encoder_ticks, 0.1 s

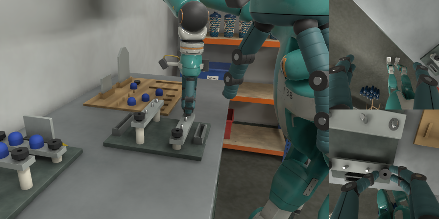R joints 111 69 -94 127 95 -72 -162, 380 -166 917, 0 -1 -100, -49 -87 0, 22, tips 0 -19 145, 12 19 146, -12 20 146. L joints 134 69 -106 92 -61 84 -47, 508 232 1076, 0 0 -100, 0 -100 0, 126, tips 0 75 145, 12 -74 147, -12 -74 147. Torso joints 450. Base. Camera 736 435 1180, -40 -84 -36, -91 42 2
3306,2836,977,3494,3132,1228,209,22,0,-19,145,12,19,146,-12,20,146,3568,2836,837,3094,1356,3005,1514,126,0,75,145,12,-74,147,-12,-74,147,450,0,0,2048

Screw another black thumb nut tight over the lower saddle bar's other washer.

3306,2835,978,3494,3132,1228,249,4,0,-7,140,12,10,143,-12,9,144,3568,2836,837,3095,1356,3005,1514,126,0,75,145,12,-74,147,-12,-74,147,450,0,0,2048
